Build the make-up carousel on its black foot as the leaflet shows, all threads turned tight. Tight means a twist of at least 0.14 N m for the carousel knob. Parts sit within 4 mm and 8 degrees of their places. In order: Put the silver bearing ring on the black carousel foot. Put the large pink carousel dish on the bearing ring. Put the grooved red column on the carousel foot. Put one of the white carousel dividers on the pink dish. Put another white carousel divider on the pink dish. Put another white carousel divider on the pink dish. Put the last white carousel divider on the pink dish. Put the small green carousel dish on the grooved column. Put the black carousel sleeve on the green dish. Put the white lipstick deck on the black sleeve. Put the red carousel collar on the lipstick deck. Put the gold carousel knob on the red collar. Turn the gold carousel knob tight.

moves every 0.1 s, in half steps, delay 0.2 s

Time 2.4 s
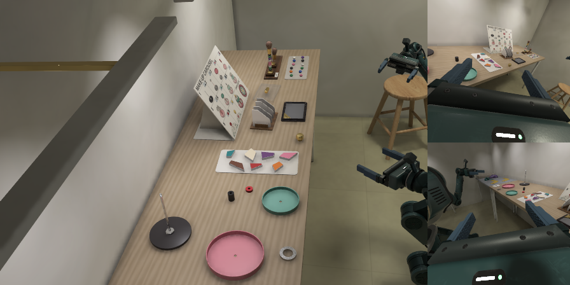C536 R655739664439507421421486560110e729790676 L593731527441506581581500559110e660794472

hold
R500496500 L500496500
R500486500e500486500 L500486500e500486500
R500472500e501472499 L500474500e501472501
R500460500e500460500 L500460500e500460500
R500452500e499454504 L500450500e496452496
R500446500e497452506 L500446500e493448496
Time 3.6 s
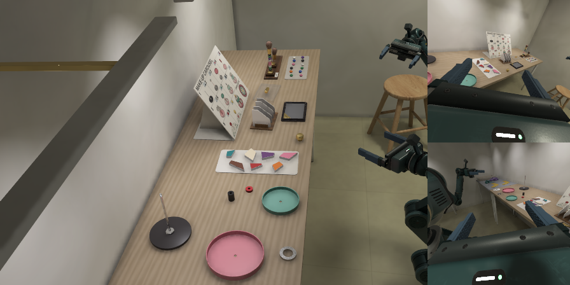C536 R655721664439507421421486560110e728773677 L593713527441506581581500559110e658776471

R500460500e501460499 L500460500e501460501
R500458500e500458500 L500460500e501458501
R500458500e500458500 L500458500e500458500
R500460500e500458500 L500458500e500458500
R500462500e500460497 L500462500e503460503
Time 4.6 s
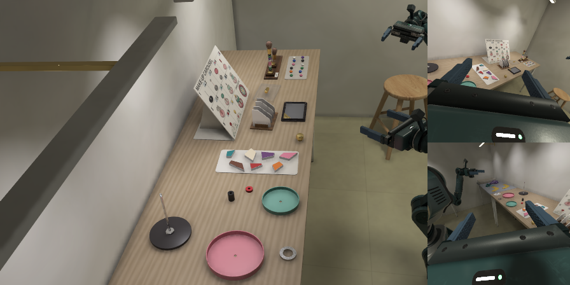C536 R655703664439507421421486560110e729754675 L593695527441506581581500559110e660758472

hold
hold
B502500501
B507501505
B516502510
B526503517
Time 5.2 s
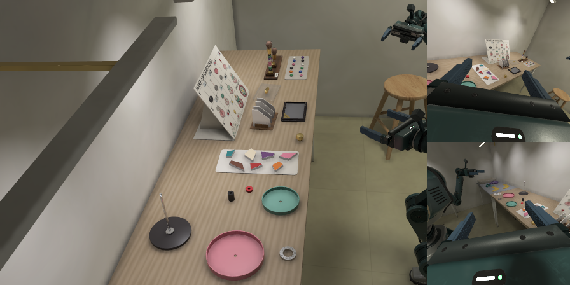C536 R653703664440507421421486559110e727754676 L593695527441506580580500559110e659758472

B535503523
B543504528
B550506532
B556507536
B562508540
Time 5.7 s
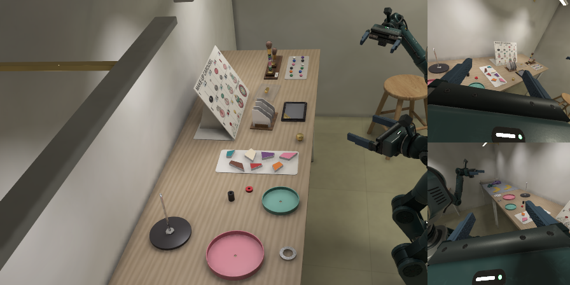C536 R626703661447507416416486552110e698754678 L578695518434506575575500566110e649758470

B565508542
B569509545
B570509545
B572510547
B571509546
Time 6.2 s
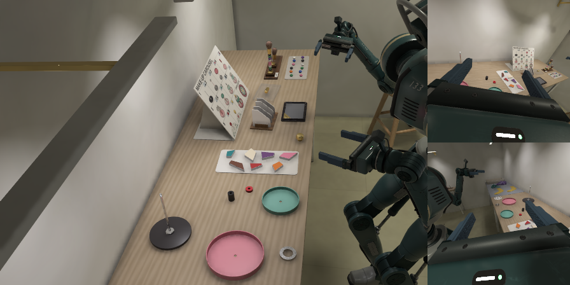C536 R572703646462507408408486536110e646754677 L549695497422506562562500578110e629758463

B567509544
B565508543
R500500500 B561508540
B556507536
B549506532
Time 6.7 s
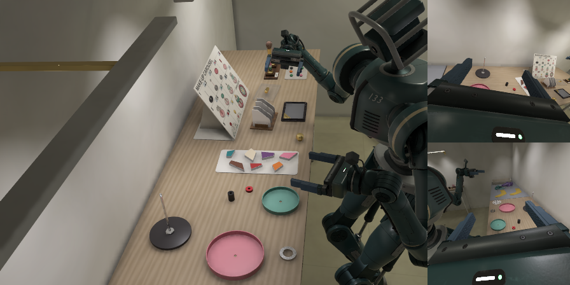C536 R529703627476507403404486523110e593754667 L528695476414506550550500586110e611758453

B541504527
B533503522
B525503516
B516502510
B507501505
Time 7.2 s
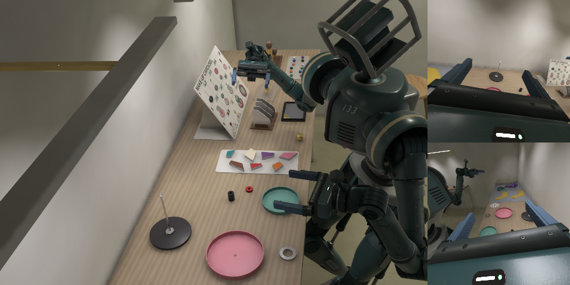C536 R504703611485507401402486514110e563754657 L517695461409506542542500591110e602758446

hold
hold
hold
hold
R507500474504498493500
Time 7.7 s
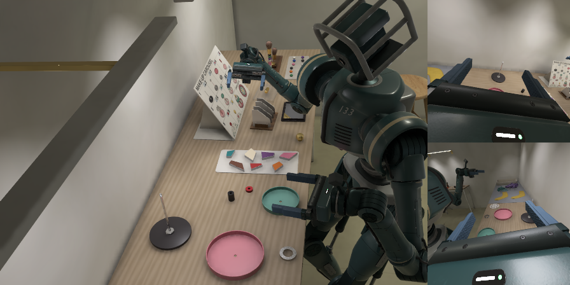C536 R502703610486507401402486513110e561754656 L516695460409506541541500591110e601758445

R516502447508498488500
R523516424512498484500
R525532412515496481500
R526546408517496481500
R524554408522496482495
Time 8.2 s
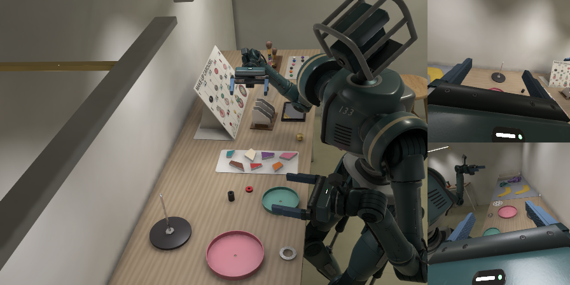C536 R506707595489517402401496510110e562753657 L516695460409506541541500591110e601758445

R514560410523496483500
R501566412523496486493
R490568413525496490500
R487566413525496493494
R490566416525496496500e413450513
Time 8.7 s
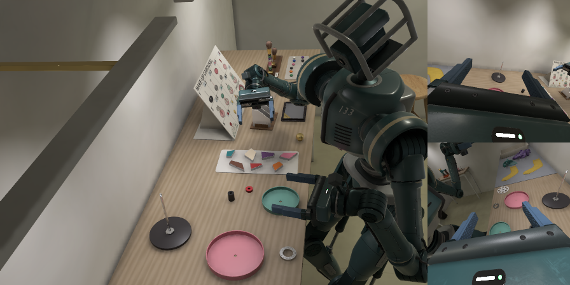C536 R508722571497537407401508507098e557746663 L516695460409506541541500591110e601758445

R497564419525498499494e413484480
R506562416524498500500e415514451
R514558413523496502494e420534428
R522560415523496504500e432542414
R530560416523498507494
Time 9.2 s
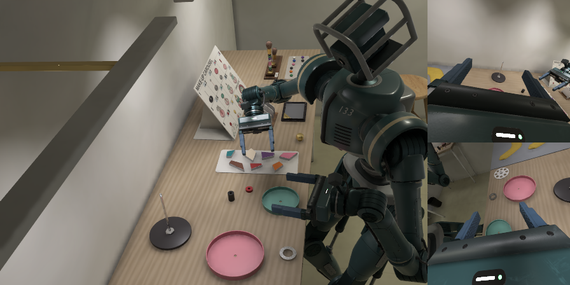C536 R509740547501558419400508505080e534744656 L516695460409506541541500591110e601758445

R541560421522498509500
R548560425520496510496
R546562428515498508500
R537564426507500504500
R527568422
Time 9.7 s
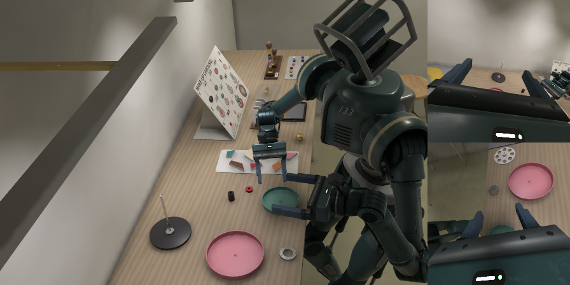C536 R520757526498570429400501504070e525755632 L516695460409506541541500591110e601758445

R516568420
R509570422
R506568425
R501558439
R499544456
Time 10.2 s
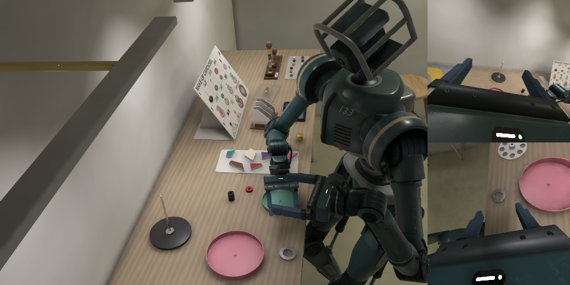C536 R523774506498571429400500504070e530764615 L516695460409506541541500591110e601758445

R497524476500500500500
R500508492
hold
hold
R499518480
R498536460
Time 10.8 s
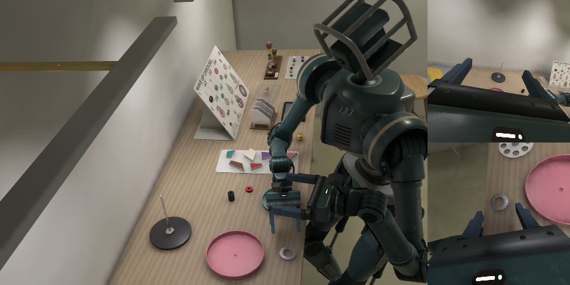C536 R523779501498571429400500504070e531766611 L516695460409506541541500591110e601758445

R499544450
R499544453
R499536462
R501526474
R501514487
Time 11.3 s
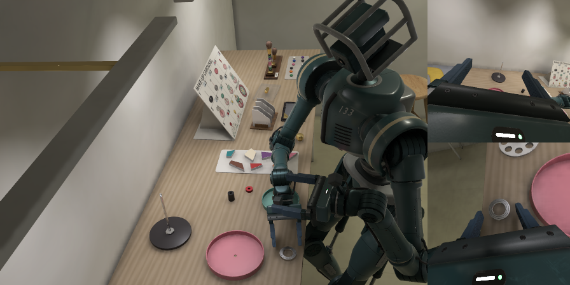C536 R523789490498571429400500504070e533767602 L516695460409506541541500591110e601758445

R500506497
hold
R500500500500500500460
R500498500500500500460
R500498500500500500460
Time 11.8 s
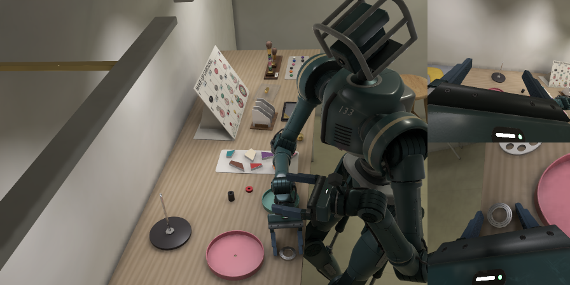C536 R523791489498571429400500504070e534767600 L516695460409506541541500591110e601758445

R500500500500500500460
R499500499500500500460
R500500500500500500490
R500500500500500500490
R500500500500500500490
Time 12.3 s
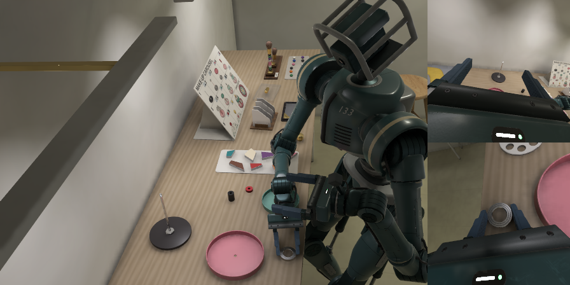C536 R523791489498571429400500504051e534767600 L516695460409506541541500591110e601758445

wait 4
R496474502
R489448503500504500500
R464432510500512500500
R439428517500518500500
R419428524500522500500e471484496
R411434527500524500500e471482496
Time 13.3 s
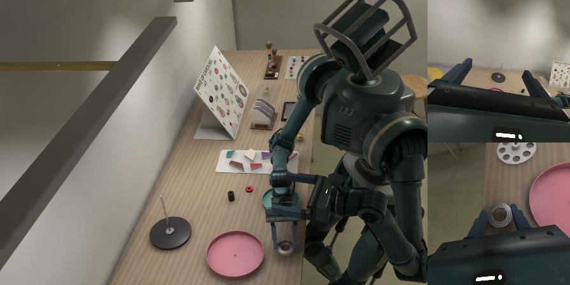C536 R518780490493571429400500509051e529765600 L516695460409506541541500591110e601758445

R404440529501526501500
R401444529501526501500
R400446531500524500500
R400446531500524500500
R398446532500524500500
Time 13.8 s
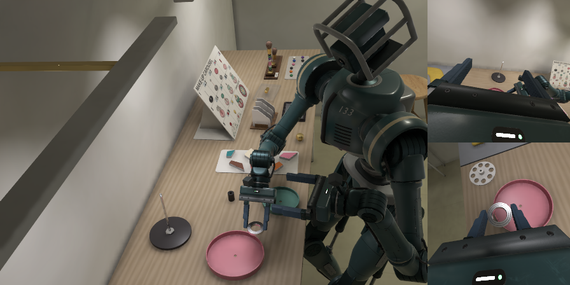C536 R491762499477571433406500533051e520759599 L516695460409506541541500591110e601758445

R398448532500526500500
R398450532500526500500
R398452532500526500500e468466490
R398454532501524501500e470466489
R397456534501524501500
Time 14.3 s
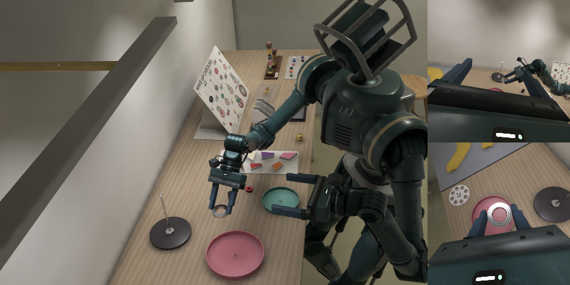C536 R466749506464571439414501552051e511750598 L516695460409506541541500591110e601758445

R397456534500524500500
R396460535499526501500
R396466535499526501500
R400476534501524501500
R416490527501520501500
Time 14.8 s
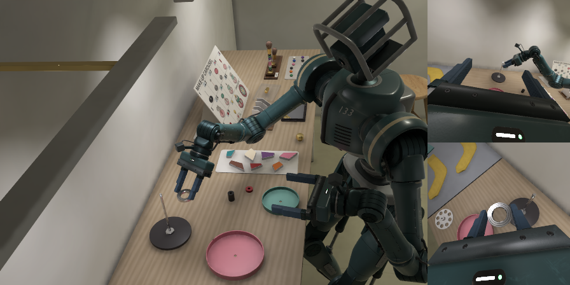C536 R439738516451571449428500570051e502738595 L516695460409506541541500591110e601758445

R436504520501516501500e486470501
R467508510499508501500e490482508
R489502506
R501500501500500500500
hold
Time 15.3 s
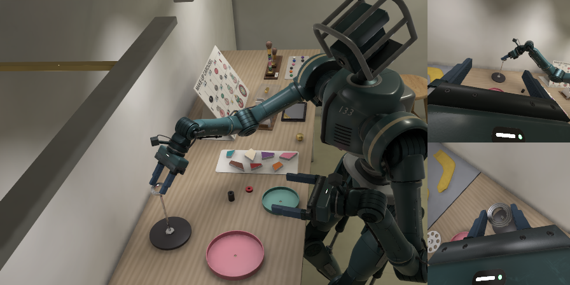C536 R422737521444571456438500579051e499731595 L516695460409506541541500591110e601758445

R501504499
R501522501
R501548501
R501574501
R501596501
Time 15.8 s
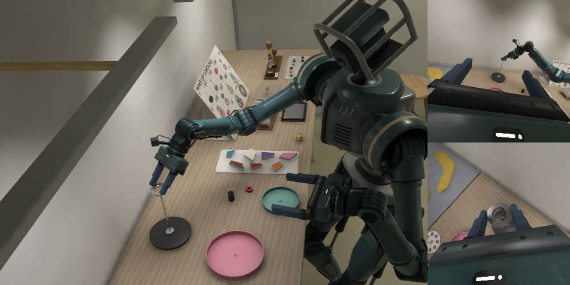C536 R423740521445571456438500579051e500734596 L516695460409506541541500591110e601758445

R501608501
R500614500
R500610500
R503610500
R503590500
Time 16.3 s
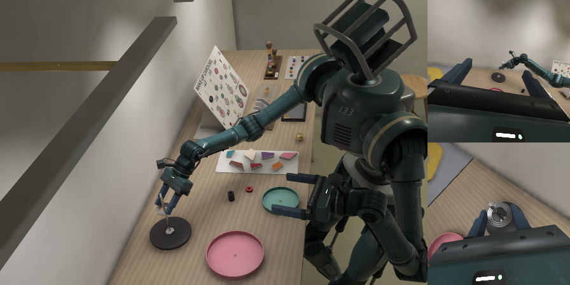C536 R422769521445571456438500579051e506744597 L516695460409506541541500591110e601758445

R500566500
R500534500
hold
hold
hold
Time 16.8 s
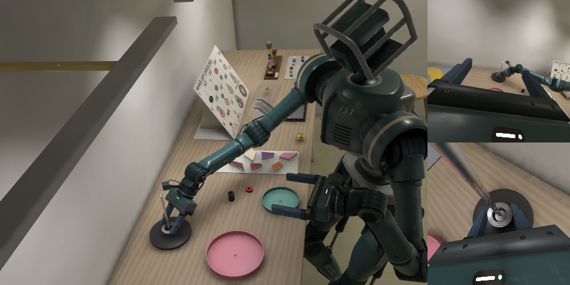C536 R423784521445571456438500579051e509747596 L516695460409506541541500591110e601758445

hold
R499506501
R499512501
R500516500
R500514500
hold
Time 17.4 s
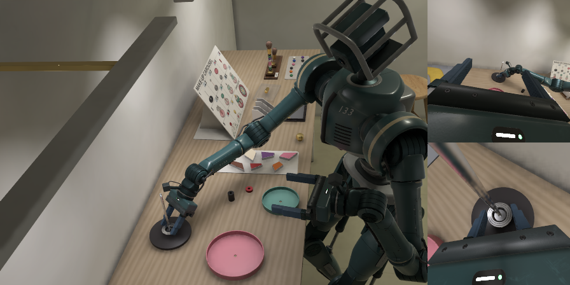C536 R422786521445571456438500579051e509747596 L516695460409506541541500591110e601758445

R501502501
hold
hold
R499502501500502500517
hold
R500502500
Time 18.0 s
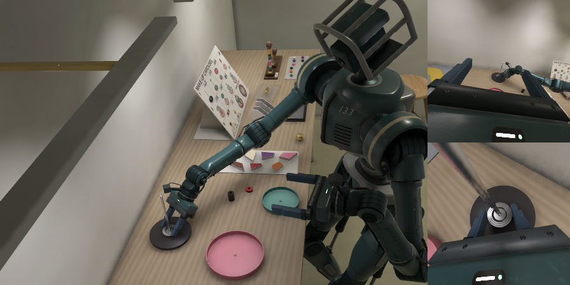C536 R422787522444571456438500579051e509748596 L516695460409506541541500591110e601758445

hold
hold
hold
hold
hold
hold
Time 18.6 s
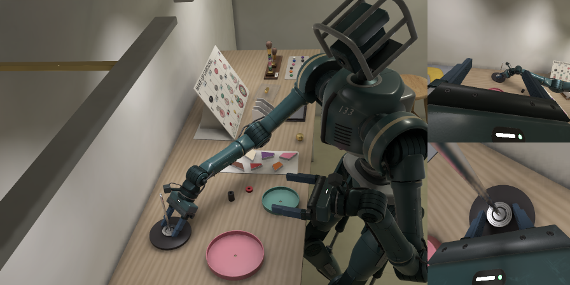C536 R423787522444571457439500579068e509748596 L516695460409506541541500591110e601758445

hold
R515480511e508512518
R535460521501498499500e512518538
R560452517507488493500
R581452503512480487471
R598464481515474484500
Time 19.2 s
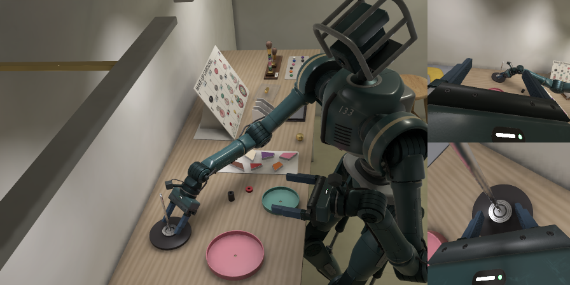C536 R430780524447573456436500577068e511750602 L516695460409506541541500591110e601758445

R604478465518472484460
R606488451519470482468
R602492447520472483500
R583496456518476486500
R561498466512482489500
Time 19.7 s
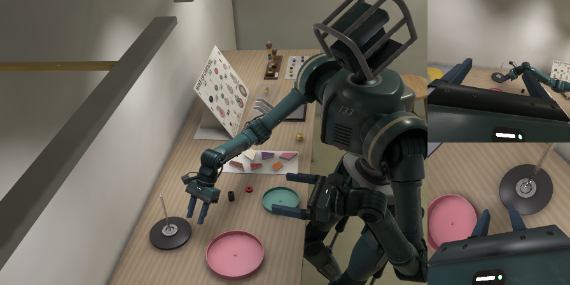C536 R453775517467584458421500562031e510749600 L516695460409506541541500591110e601758445

R532500483
R511500494501496499500
hold
hold
R492526490501500499500
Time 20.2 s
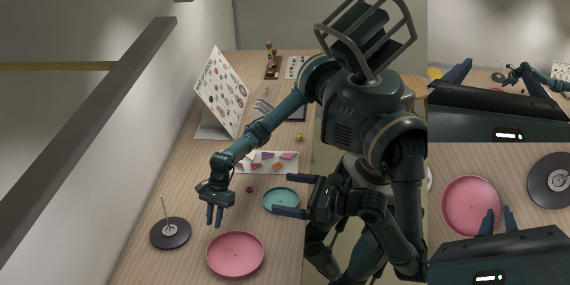C536 R464774511476589461415500553022e509748596 L516695460409506541541500591110e601758445

R486550479
R486562474e513510471
R486560477e513510471
R488548481
R491534486
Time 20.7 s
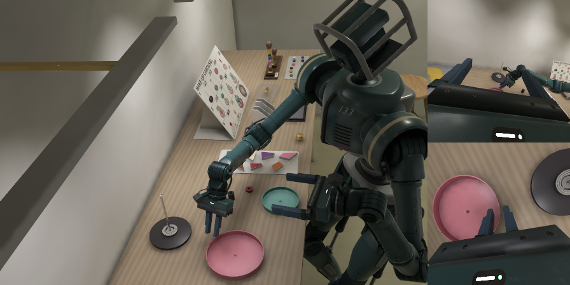C536 R461786506477589462415500553022e511749591 L516695460409506541541500591110e601758445

R495518493
hold
hold
R501500499500502500478
hold
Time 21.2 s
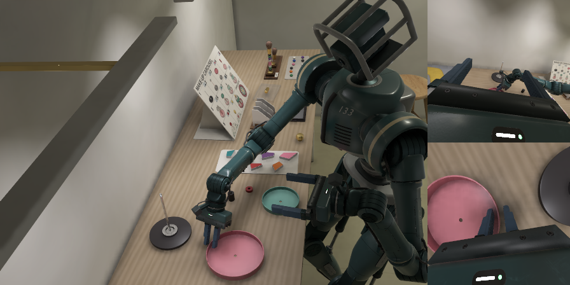C536 R459791504476589462415500553022e512750589 L516695460409506541541500591110e601758445

hold
hold
hold
hold
hold
